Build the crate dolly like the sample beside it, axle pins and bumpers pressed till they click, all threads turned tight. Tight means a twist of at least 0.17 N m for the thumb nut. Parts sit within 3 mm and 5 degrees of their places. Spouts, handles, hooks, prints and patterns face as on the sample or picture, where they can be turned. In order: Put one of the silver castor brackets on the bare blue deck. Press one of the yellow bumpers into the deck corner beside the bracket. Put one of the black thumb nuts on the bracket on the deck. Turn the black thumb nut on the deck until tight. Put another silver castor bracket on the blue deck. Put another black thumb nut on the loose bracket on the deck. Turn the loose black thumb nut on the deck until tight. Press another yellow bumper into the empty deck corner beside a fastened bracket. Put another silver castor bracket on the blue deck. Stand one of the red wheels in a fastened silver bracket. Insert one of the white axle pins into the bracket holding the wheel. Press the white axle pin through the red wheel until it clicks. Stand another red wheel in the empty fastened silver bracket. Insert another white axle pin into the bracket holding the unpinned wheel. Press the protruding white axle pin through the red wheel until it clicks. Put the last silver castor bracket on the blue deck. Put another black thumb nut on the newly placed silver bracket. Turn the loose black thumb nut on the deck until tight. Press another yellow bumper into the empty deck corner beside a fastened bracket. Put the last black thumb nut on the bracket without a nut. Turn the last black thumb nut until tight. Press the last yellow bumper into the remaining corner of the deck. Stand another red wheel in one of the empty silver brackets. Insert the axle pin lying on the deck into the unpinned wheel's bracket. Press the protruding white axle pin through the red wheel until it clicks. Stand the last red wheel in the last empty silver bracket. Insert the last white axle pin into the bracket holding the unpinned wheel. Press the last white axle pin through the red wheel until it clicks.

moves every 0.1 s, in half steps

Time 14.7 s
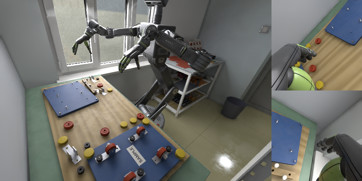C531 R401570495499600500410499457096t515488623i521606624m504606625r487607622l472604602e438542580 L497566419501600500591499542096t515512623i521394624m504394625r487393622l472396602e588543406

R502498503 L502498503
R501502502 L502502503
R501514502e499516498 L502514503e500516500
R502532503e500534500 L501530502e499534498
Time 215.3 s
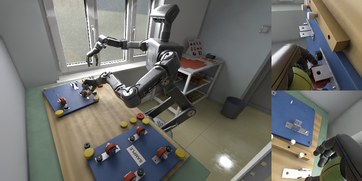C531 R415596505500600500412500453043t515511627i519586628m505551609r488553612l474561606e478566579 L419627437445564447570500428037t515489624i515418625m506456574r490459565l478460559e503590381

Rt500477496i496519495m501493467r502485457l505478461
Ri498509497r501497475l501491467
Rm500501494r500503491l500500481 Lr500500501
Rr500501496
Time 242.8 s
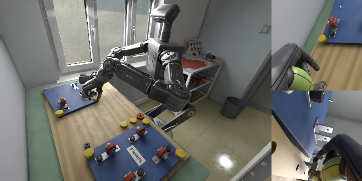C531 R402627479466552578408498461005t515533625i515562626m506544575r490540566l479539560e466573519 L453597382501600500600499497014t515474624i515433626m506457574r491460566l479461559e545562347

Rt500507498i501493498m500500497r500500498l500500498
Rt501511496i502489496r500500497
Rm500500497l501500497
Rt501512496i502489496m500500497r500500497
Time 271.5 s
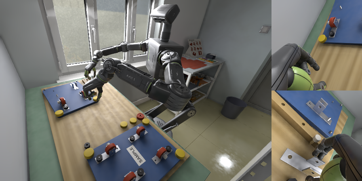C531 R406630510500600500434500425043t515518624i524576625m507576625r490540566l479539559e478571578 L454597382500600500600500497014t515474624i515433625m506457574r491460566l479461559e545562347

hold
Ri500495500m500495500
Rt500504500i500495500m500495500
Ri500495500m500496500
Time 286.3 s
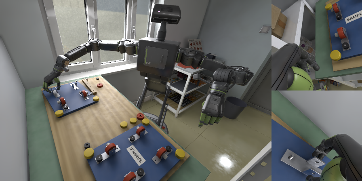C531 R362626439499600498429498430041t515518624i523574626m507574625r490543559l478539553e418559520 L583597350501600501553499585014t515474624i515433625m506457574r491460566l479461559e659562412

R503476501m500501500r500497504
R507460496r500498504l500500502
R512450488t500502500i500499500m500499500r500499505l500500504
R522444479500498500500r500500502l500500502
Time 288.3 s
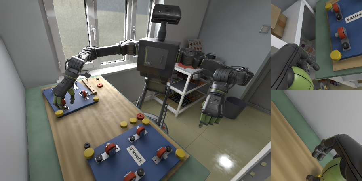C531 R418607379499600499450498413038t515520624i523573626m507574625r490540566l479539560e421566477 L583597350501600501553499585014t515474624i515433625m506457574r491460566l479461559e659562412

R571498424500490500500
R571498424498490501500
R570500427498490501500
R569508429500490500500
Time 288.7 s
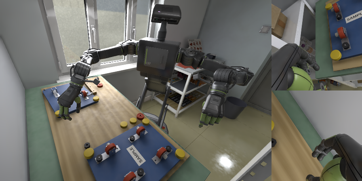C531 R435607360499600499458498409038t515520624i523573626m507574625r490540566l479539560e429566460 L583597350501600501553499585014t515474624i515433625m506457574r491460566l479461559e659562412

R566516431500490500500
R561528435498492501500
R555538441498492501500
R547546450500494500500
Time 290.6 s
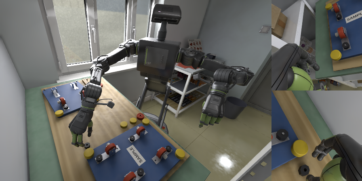C531 R454623339499600499466498406038t515520624i523573626m507574625r490540566l479539560e451571439 L583597350501600501553499585014t515474624i515433625m506457574r491460566l479461559e659562412

R499526503502498499500
R499530503
R499530503
R499528503
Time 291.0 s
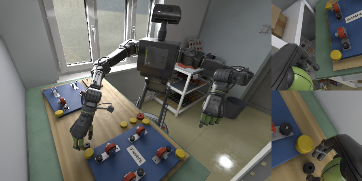C531 R454630339499600500467499406038t515520624i523573626m507574625r490540566l479539560e453574439 L583597350501600501553499585014t515474624i515433625m506457574r491460566l479461559e659562412

R499522503
R498514504
R499506503
hold
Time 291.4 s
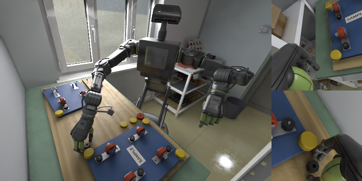C531 R454634339499600500467499406038t515520624i523573626m507574625r490540566l479539560e454576439 L583597350501600501553499585014t515474624i515433625m506457574r491460566l479461559e659562412

hold
Rt500504500i500495500m500495500
hold
Rt500504500i500494500m500495500
Rt500504500i500494500m500495500
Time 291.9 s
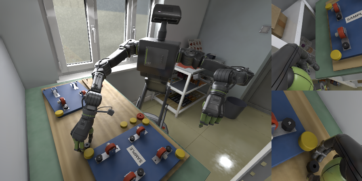C531 R454634339499600499467499406030t515524624i523568626m507569625r490540566l479539560e454576439 L583597350501600501553499585014t515474624i515433625m506457574r491460566l479461559e659562412

Ri500494500m500495500
Rt500504500i500494500m500495500
Rt500504500i500493500m500495500
Rt500499500i500498499m500495500
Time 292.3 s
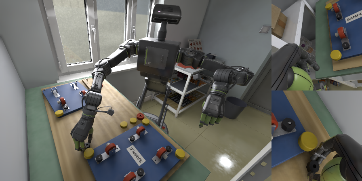C531 R454634339499600499467499406022t515527625i524563626m507563626r490540566l479539560e454576439 L583597350501600501553499585014t515474624i515433625m506457574r491460566l479461559e659562412

Rt500501500i500496499m500499500
Rt501510498i499494498m500497498r500500499l500500499
Rt502519495i499491498m499495497r500500497l500500497
Rt503523493i498489496m499492496
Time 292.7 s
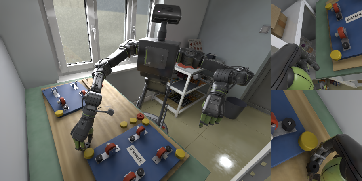C531 R454634339499600500467499406019t514527624i524562626m506561625r490540565l479539559e454576439 L583597350501600501553499585014t515474624i515433625m506457574r491460566l479461559e659562412

Rr500500497l501500497
Ri498488496m500491497r500500497l501501497
hold
Rr500500497l500500498
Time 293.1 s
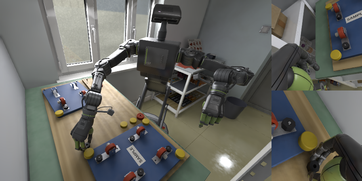C531 R454634339499600499467499406018t515528624i525561626m506561625r490540561l479540555e454576439 L583597350501600501553499585014t515474624i515433625m506457574r491460566l479461559e659562412

Rl500500498
Rr500501497l500500498
R499488503
R499476503r500501498l500501498
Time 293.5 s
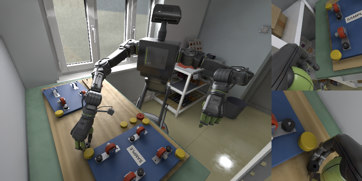C531 R454632339499600500467499406018t515528624i525561626m506561625r490541558l479540553e453576439 L583597350501600501553499585014t515474624i515433625m506457574r491460566l479461559e659562412

R494460506
R488450512
R480438521500496500500i497488496r499501499l500501499
R474430530500494500500e456470527
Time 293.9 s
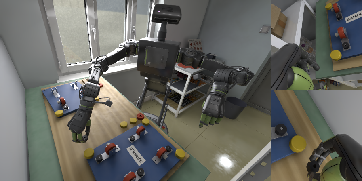C531 R451621342499600499469499405018t515528624i525561626m506561625r490542556l478541551e448572441 L583597350501600501553499585014t515474624i515433625m506457574r491460566l479461559e659562412

R462430542500492500500e446466538
R454436552500492500500
R445448559499490498500
R440462567501488497500
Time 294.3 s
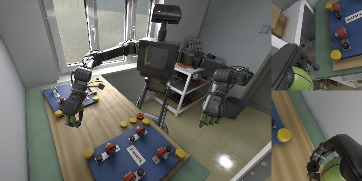C531 R440609354499600499475499403018t515528624i524561626m506561625r490542556l478542551e436567452 L583597350501600501553499585014t515474624i515433625m506457574r491460566l479461559e659562412

R434476573502488499500
R431486575500486500500
R429494576500486500500
R428498577500486500500
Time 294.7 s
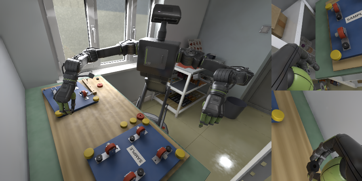C531 R425607370499600499485499401018t515528624i524561626m506561625r490542556l478542551e425566468 L583597350501600501553499585014t515474624i515433625m506457574r491460566l479461559e659562412

R429500579502486499500e469496573
R429498579502486499500e474490572
R429498579500488500500
R430498578500488500500
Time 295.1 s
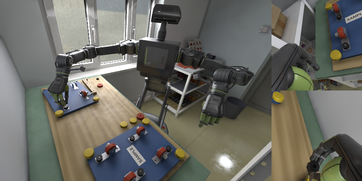C531 R412607385499600499494499400018t515528624i524561626m506561625r490542556l478542551e419565484 L583597350501600501553499585014t515474624i515433625m506457574r491460566l479461559e659562412

R429498576500486500500
R428498577500486500500
R428496577500486500500
R430498578502486499500
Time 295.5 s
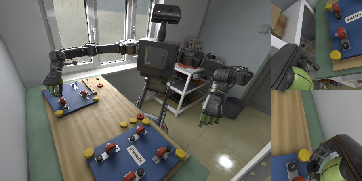C531 R394607403499600499505499400018t515528624i524561626m506561625r490542556l478542551e417564497 L583597350501600501553499585014t515474624i515433625m506457574r491460566l479461559e659562412

R432504577502486499500
R434512573500486500500
R439524568501488502500
R443534563501490502500
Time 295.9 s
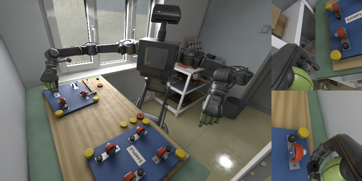C531 R380611418500600500515500401018t515528624i524561626m506561625r490542556l478542551e417564502 L583597350501600501553499585014t515474624i515433625m506457574r491460566l479461559e659562412

R451540554500490500500
R462542545500492500500e502508496
R473536533501494502500e501504494
R481526523501496502500
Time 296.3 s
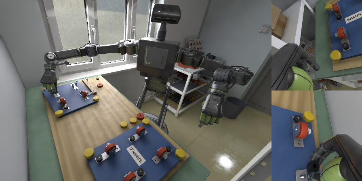C531 R372620427500600500520500402018t515528624i524561626m506561625r490542556l478542551e417566502 L583597350501600501553499585014t515474624i515433625m506457574r491460566l479461559e659562412

R491512512
R499502506
hold
hold
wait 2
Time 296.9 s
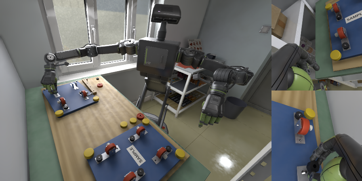C531 R371621428500600500521500402018t515528624i524561626m506561625r490542556l478542551e417567501 L583597350501600501553499585014t515474624i515433625m506457574r491460566l479461559e659562412

R503496498
hold
hold
hold
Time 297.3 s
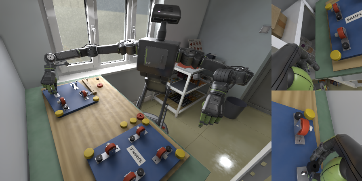C531 R371621427500600500521500402018t515528624i524561626m506561625r490542556l478542551e417567501 L583597350501600501553499585014t515474624i515433625m506457574r491460566l479461559e659562412

R502502508498500501500
R501506513
R500510516
R503512512497500499500
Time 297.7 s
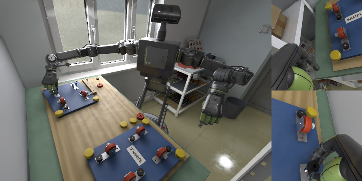C531 R371623430499600499521499402018t515528624i524561626m506561625r490542556l478542551e417567503 L583597350501600501553499585014t515474624i515433625m506457574r491460566l479461559e659562412

R501512506
R501510502
R503510501
R503510501
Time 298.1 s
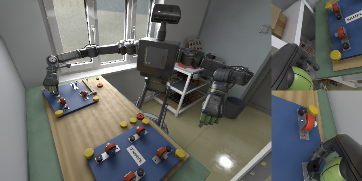C531 R371626430499600498521498402018t515528624i524561626m506561625r490542556l478542551e417568504 L583597350501600501553499585014t515474624i515433625m506457574r491460566l479461559e659562412

R503510501
R503508501502500499500
hold
hold
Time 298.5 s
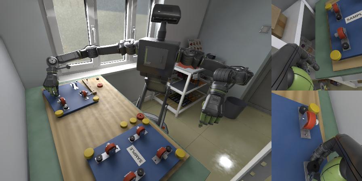C531 R371628430500600499520499402018t514528624i524561626m506561625r490542556l478542551e418569503 L583597350501600501553499585014t515474624i515433625m506457574r491460566l479461559e659562412

R501498502501534502500
R501498502501568502500
R502498503500576500500t503519494m500492496r500501499
R502498503499570498500
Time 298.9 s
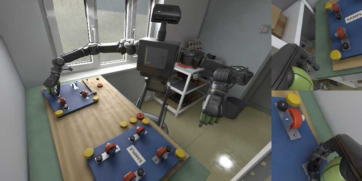C531 R371628430499600500476499403018t514528624i524561626m506561625r490542556l478542551e418565513 L583597350501600501553499585014t515474624i515433625m506457574r491460566l479461559e659562412

R502498503499566498500i498489497
R503498505500564500500t503513497i498492498m500494498
R505498504500564500500t501504499i499498499m500498499
R504498502500566500500t500498500i500501500m500501500
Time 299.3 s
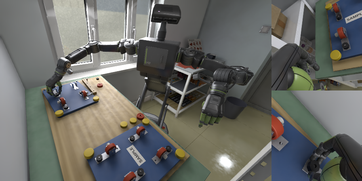C531 R371628430500600499439499421019t514529624i524562626m506562626r490543556l478542551e418562517 L583597350501600501553499585014t515474624i515433625m506457574r491460566l479461559e659562412

R504498502500564500500t500499500m500499500
R501498502500544500500t500497500i500501500m500501500
R499498503500520500500t500495500i499503499m500503499
R501498502t501495500i499507499m500506499r500500503l500499501
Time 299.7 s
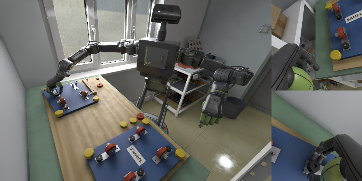C531 R371628430500600499417499445026t514524624i524565626m506566625r490543556l478542551e418563515 L583597350501600501553499585014t515474624i515433625m506457574r491460566l479461559e659562412

Rt501499500r500499504l501498505
R502496499i500503500m500502500r500498507l500499504
Rr500499504l501499506
Ri500499500r500500504
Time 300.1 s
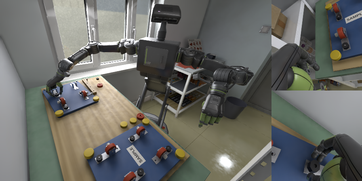C531 R371628430500600499417499445030t515524624i524570625m507569625r490541562l478540557e418563515 L583597350501600501553499585014t515474624i515433625m506457574r491460566l479461559e659562412

Rr500500502l501499504
R502498499r500500502l500500502
R501496483r500500502l500500501
R499494463
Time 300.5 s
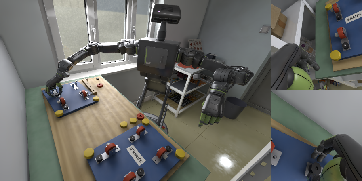C531 R371627427500600499417499444030t515524624i524569625m506569625r490541565l478539559e418564514 L583597351501600501553499585014t515474624i515433625m506457574r491460566l479461559e659562412

R485496460r500499501
R471498471t500501500
R461498493t500502500
R460498515
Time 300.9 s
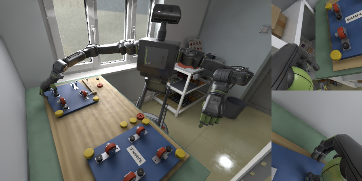C531 R364627422500600499417499444029t517525624i524569625m506569625r490540566l478539559e417567506 L583597350501600501553499585014t515474624i515433625m506457574r491460566l479461559e659562412

R471498534
R489498547t497500500
R514500545t496497501
R534502536t497495501
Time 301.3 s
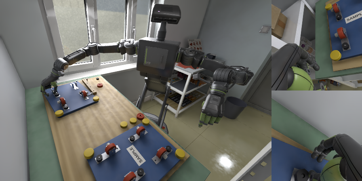C531 R363627431500600499417499445025t514529624i524569625m506569625r490540566l478539559e417565512 L583597351501600501553499585014t515474624i515433625m506457574r491460566l479461559e659562412

R544502511t499493501
R544498487
R531496470t502496501
R511496460
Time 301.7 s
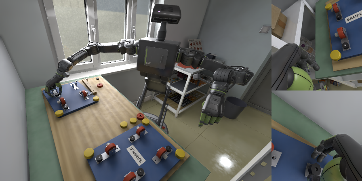C531 R371627427500600499417499445033t513522625i524569625m506569625r490540566l478539559e418565514 L583597350501600501553499585014t515474624i515433625m506457574r491460566l479461559e659562412

R487498463t502501500
R471498471t501503499
R463498492
R460496515t500505499e499494494
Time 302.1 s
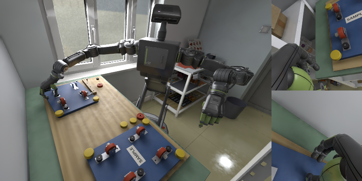C531 R365628422500600499417499444031t518523624i524569625m506569625r490540566l478539559e417568506 L583597350501600501553499585014t515474624i515433625m506457574r491460566l479461559e659562412

R471496534
R487498548t496501500
R514502545
R533502534t496495501
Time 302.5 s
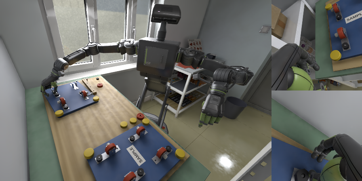C531 R363628431499600499417499445024t514530623i524569625m506569625r490540566l478539559e417565511 L583597351501600501553499585014t515474624i515433625m506457574r491460566l479461559e659562412

R544502511t498493501
R543500490t500493501
R531498470
R513496457t503497501
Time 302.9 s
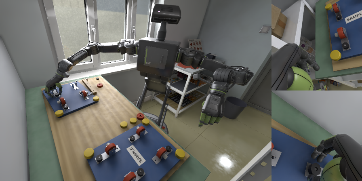C531 R371628427500600499417499445033t512522624i524569625m506569625r490540566l478539559e418564513 L583597350501600501553499585014t515474624i515433625m506457574r491460566l479461559e659562412

R489496462t503499501
R470498474t503502500
R461498493t501503500
R459496513t499505499
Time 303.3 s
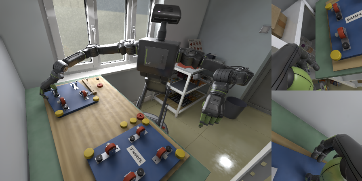C531 R365628422500600499417499444031t518523625i524569625m506569625r490540566l478539559e417568506 L583597350501600501553499585014t515474624i515433625m506457574r491460566l479461559e659562412

R471496534t497504499
R489498547
R512500547t495498500
R534502536t496495501
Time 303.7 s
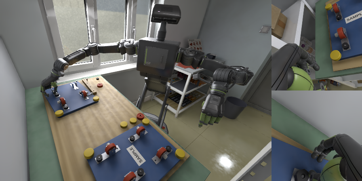C531 R363628431499600499417499445024t514530623i524569625m506569625r490540566l478539559e417565511 L583597351501600501553499585014t515474624i515433625m506457574r491460566l479461559e659562412

R545502512t498494501
R545500489t500494501
R531498470t502495501
R512496458t504497501
